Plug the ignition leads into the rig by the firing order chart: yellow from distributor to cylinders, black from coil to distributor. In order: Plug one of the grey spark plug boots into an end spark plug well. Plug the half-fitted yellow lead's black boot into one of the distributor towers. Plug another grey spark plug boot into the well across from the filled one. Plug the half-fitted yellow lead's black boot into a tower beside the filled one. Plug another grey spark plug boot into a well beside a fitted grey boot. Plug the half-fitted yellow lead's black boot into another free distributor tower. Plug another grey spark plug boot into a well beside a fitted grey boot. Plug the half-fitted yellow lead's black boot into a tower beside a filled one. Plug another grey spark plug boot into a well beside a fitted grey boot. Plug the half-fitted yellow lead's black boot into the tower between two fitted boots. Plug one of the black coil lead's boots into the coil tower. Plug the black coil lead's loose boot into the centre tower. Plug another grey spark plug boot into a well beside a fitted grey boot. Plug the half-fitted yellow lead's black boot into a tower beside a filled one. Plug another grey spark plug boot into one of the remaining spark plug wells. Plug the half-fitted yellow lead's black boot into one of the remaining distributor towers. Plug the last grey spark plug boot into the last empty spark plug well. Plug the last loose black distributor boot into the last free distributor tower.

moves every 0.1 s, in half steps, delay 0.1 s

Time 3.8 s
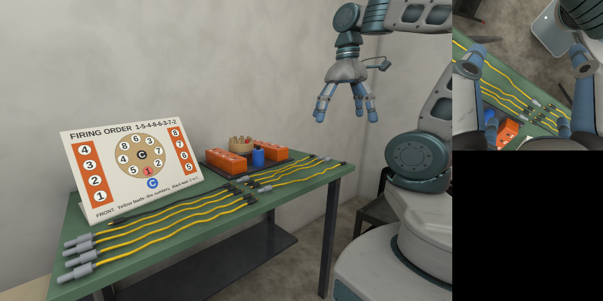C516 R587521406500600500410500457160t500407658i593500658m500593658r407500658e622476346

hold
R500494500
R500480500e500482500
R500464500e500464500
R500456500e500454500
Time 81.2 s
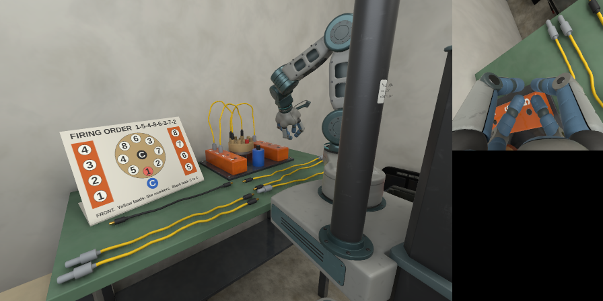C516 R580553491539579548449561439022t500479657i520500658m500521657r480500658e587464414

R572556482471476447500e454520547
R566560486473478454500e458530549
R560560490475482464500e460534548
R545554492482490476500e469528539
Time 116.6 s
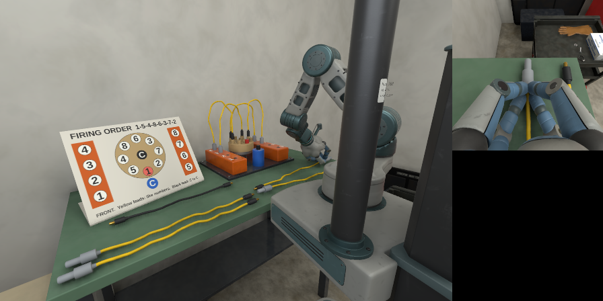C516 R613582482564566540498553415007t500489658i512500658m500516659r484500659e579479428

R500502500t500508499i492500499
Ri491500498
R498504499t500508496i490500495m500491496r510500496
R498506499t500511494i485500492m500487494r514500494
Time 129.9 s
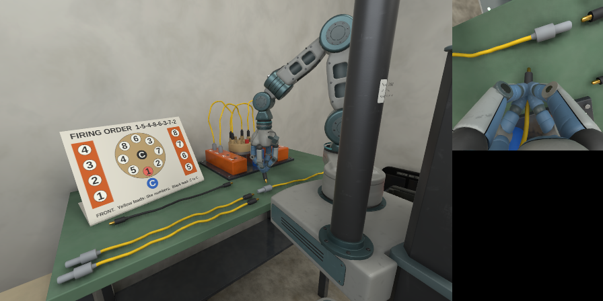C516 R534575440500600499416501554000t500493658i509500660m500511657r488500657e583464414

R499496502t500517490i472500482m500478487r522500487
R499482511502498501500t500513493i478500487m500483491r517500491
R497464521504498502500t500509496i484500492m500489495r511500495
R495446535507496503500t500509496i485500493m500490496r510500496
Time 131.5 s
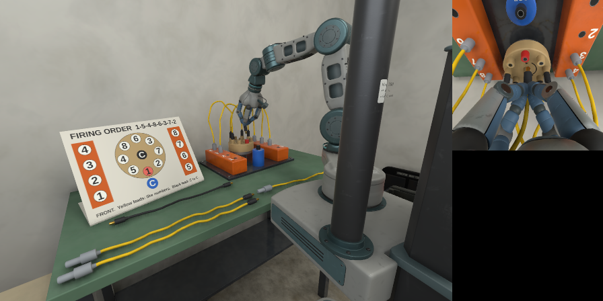C516 R521535500478589541408468521001t500492659i510500661m500513659r487500658e583464418

R454518580522490504500
R462520559514494502500t500510495
R469518539
R482512520504500502500
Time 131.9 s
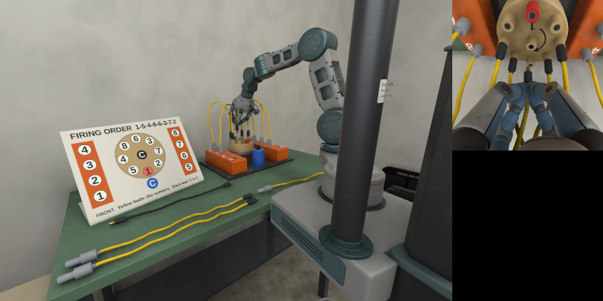C516 R513537516474583550407464511002t500492660i510500661m500513659r486500659e575467428

Ri484500492
hold
hold
R500502500
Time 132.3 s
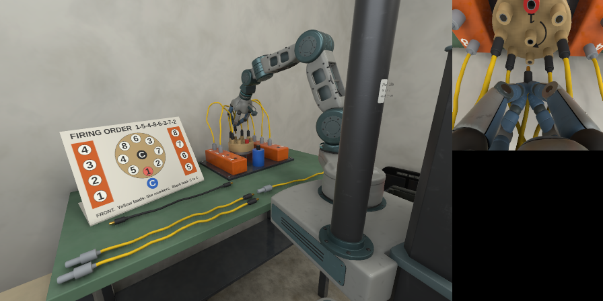C516 R511538517473582551408463510002t500492660i511500661m500513659r486500659e572468429

hold
hold
R499506502501500503500
R500512500505500509500
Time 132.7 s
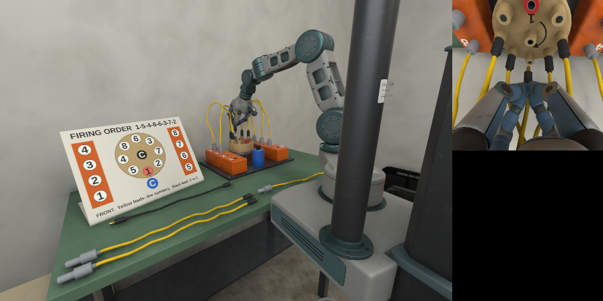C516 R511538517473581551408463510002t500492660i511500661m500513659r486500659e573468429

R500514500506500511500e521504498
R501512498507498510500
R502508501504498506500
hold
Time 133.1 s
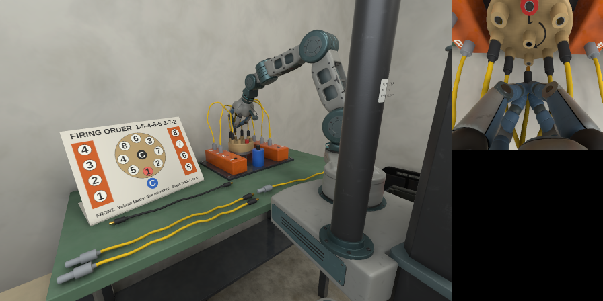C516 R511541517467577555410457508002t500492660i511500661m500513659r486500659e576469429

R499502502
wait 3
R502510501
R502520501
R500524500500500500500
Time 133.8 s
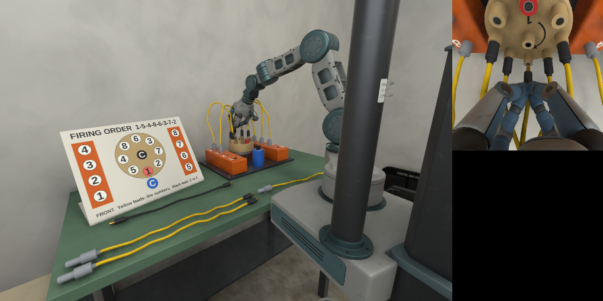C516 R511541517467577555411456508002t500492660i511500661m500513659r486500659e576469429

R500522500
R502526501
R502532501
R500534500498500499500
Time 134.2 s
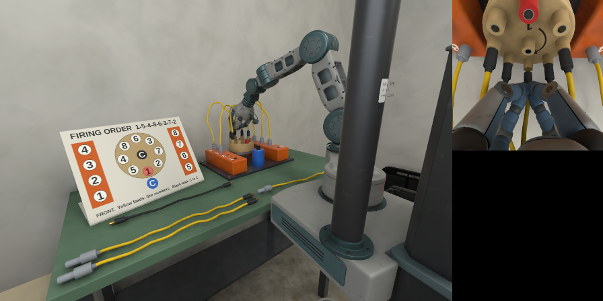C516 R511545517466576555411455507002t500492660i510500661m500513659r486500659e576469429

R502538496
R503536499
Ri483500491m500488494r512500494
Rt500511494i482500490m500486493r514500493
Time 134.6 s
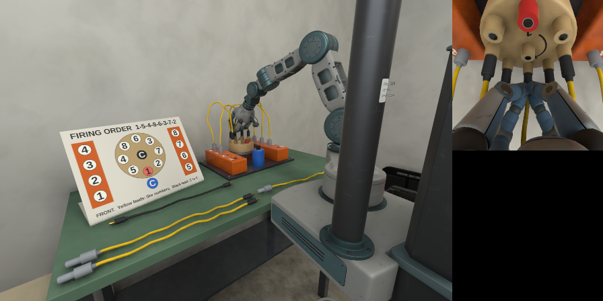C516 R511547517465575557412454507002t500492659i510500661m500514659r486500659e576469429

Rt500512493i481500489m500485492r515500492
Rt500513493i479500488m500484491r516500491
R500520500496500498500t500510494i482500490m500486492r514500492
R500506500498500499500t500501497i493500494m500494496r506500496
R500500500500500500500t500491498i506500496m500504498r497500498
Rt500488499i510500497m500507499r494500499
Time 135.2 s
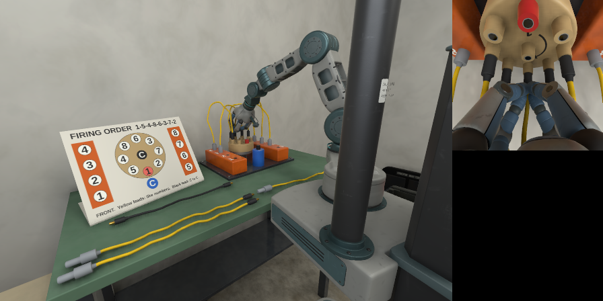C516 R511547517465574557412453507003t500492659i510500661m500514659r486500658e576469429

R500500500m500507499r494500499
Rt500494500m500505499r495500499
R503488495m500505500r495500500
R509472484r494500501
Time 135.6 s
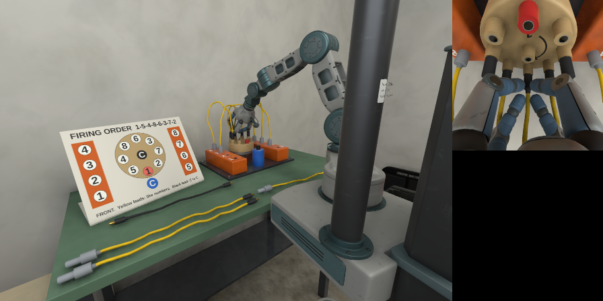C516 R512547517465575557412454507020t500480658i519500658m500519657r482500656e576469429

R517460468
R522454453r495500502
R515466430495502502500
R500486403490506508500m500499500r501500501
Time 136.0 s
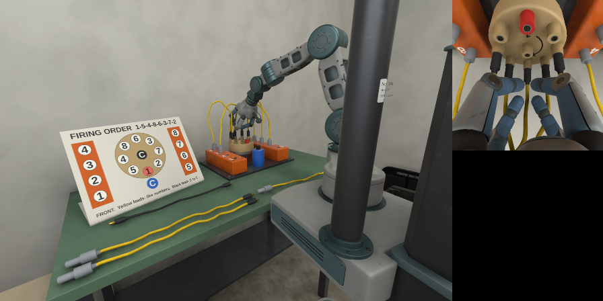C516 R514541512465574557412453507024t500480657i520500658m500522657r478500657e582466422

R482506386480510515500m500498500r503500500
R464516378469516523500
R447520381461520528500
R437522383455522530500
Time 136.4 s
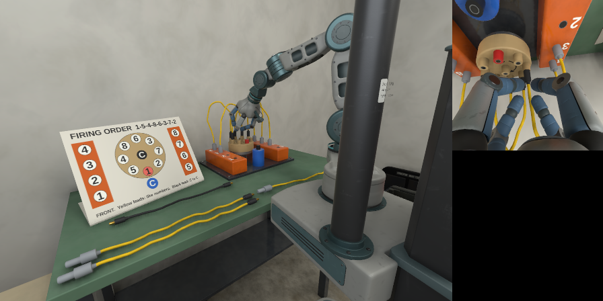C516 R512540488461577550418446520023t500480657i520500658m500521657r478500658e589464413

R432524385454522529500
R428524388453524527500
R422524392452524524500
R421526393450524523500
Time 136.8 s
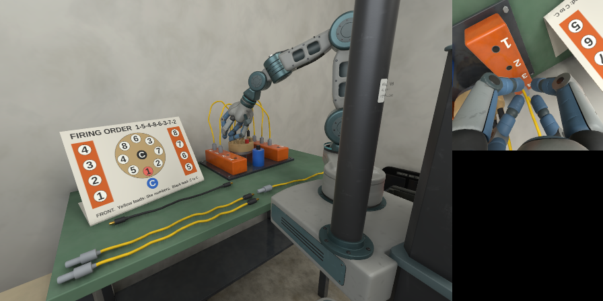C516 R498544463451581532437442551022t500480657i520500658m500521657r479500658e588463411

R420528395449524520500
R421528400448526518500
R417528403445526514500
R416530404443526514500
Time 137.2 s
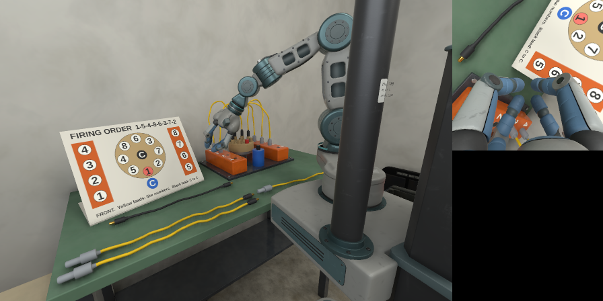C516 R481550441443581512457458580022t500480657i520500658m500521657r479500658e579464414

R415532406442526511500
R415532406441526508500e421524514
R416534411438524505500
R417536413437524502500
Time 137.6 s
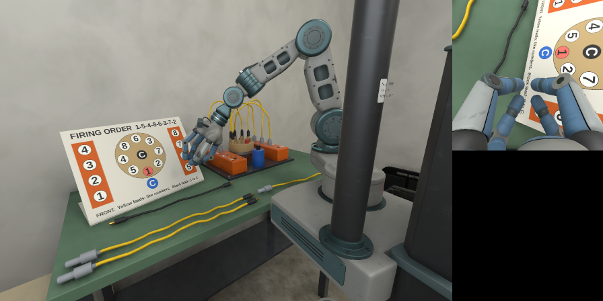C516 R463557420438578490476493597022t500480657i520500658m500521657r479500658e563467417

R413540416439522498500
R412544418440520497500
R418544425447518496500
R427544434460514495500
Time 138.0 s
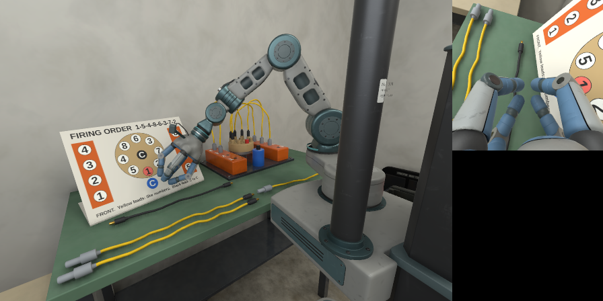C516 R445565401435569468492536593022t500480657i520500658m500521657r479500658e542475419

R441540446475508497500
R458534463488504501500
R473522481495502502500
R488510492
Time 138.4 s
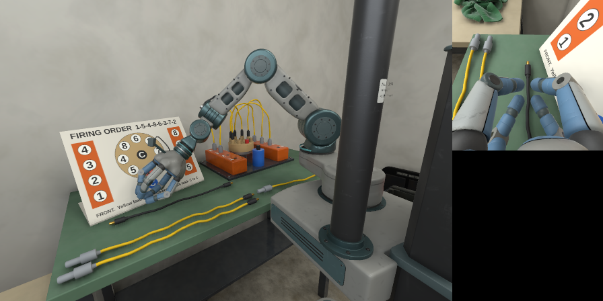C516 R432573389435564459500555584022t500480657i520500658m500521657r479500658e526483418

hold
hold
hold
hold
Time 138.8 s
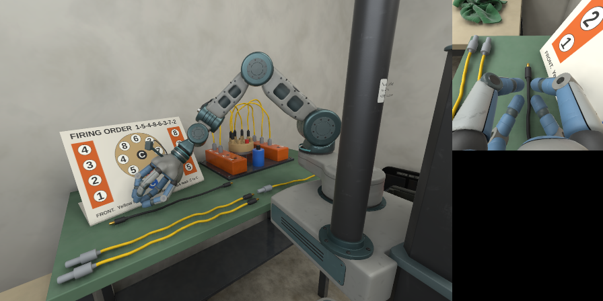C516 R431574388434563458500555583022t500480657i520500658m500521657r479500658e524484418

R489510495t500498500i502500500m500502500r498500500
R479520488
R473528483
R473528483
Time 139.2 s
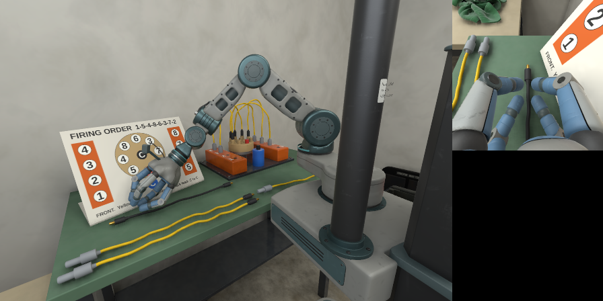C516 R428577386434563458500555583025t500478657i522500658m500522657r478500658e521486417

R474526484
R477524487t500505500i495500500m500496500r505500500
R485514493499500502500
R496506498t500505500i494500500m500496500r505500500
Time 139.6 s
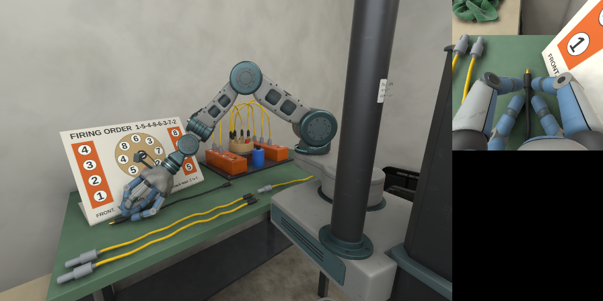C516 R422583383435563458500555583022t500480657i520500658m500521657r479500658e515490415

Rt500505500i494500500m500496501r505500500
Rt500505500i494500500m500496500r505500500
Rt500505500i494500500m500495500r506500500
R500500500t500505500i494500500m500494500r506500500
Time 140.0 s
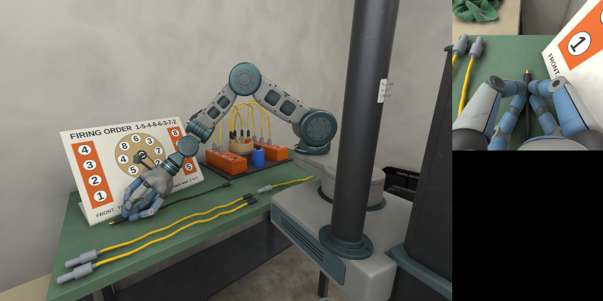C516 R422583383434562458499556583013t500485657i515500658m500518658r483500658e514491415

Rt500505500i494500500r507500499
Rt500505500i494500500m500493499r503500499
Rt500506499i493500499m500491498r503500498
Rt500507499i491500498m500496498
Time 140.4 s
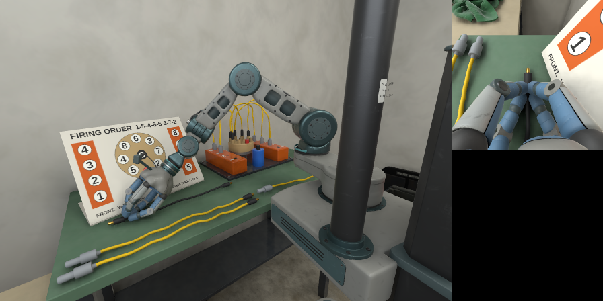C516 R422583383434562458499556583007t500489659i511500660m500516660r485500660e514491415

R500502500t500508499
R500504500i493500497m500494498r505500498
R500504500t500513492i480500488m500480490r519500490
R500506500t500525483i462500473m500463477r536500477
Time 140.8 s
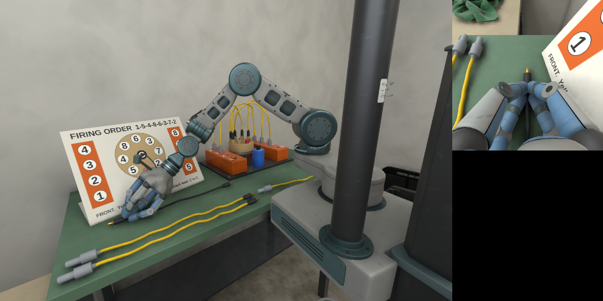C516 R422583383434562458499556583005t500491661i510500661m500515659r484500659e514491415

R500508500t500536471i449500453m500450457r549500458
R500506500t500538469i447500447m500449452r551500453
R500508500t500537470
hold
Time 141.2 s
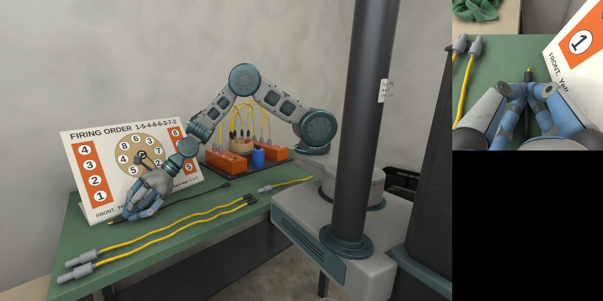C516 R422584383434562458499556583000t500493658i508500660m500512658r487500658e513492415

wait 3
R502506501503500499500
R507488503504502500500
R517466510507504499500
R530434516517508497500
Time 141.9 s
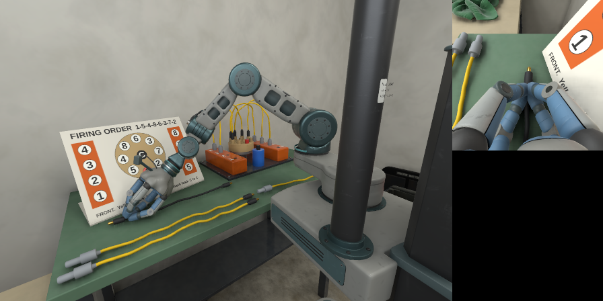C516 R423583383434563459500555584000t500493658i508500660m500512658r487500658e514491415

R544420520529514494500e584424466
R554420522542522491500
R561428530551530486500
R562436537554534483500
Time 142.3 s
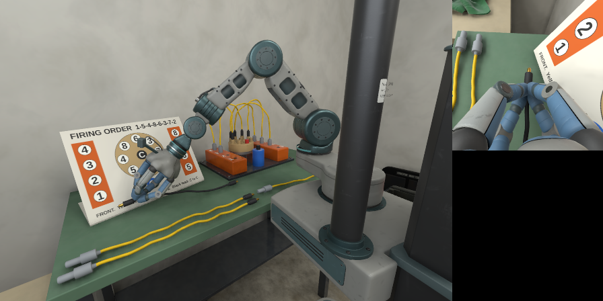C516 R431569388434571478510538592000t500493658i508500660m500512658r488500658e530477409

R562444542554536479500
R566452548552538473500
R570456550550538468500
R574460554545536464500
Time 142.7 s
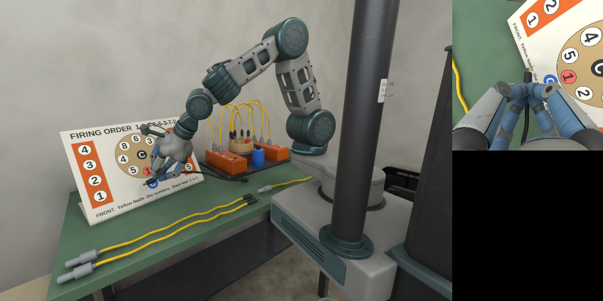C516 R445557398445581522535499594000t500493658i508500660m500512658r488500658e540469399

R578464560542534457500
R583468569538532451500
R590472572533528447500
R595474576526520444500
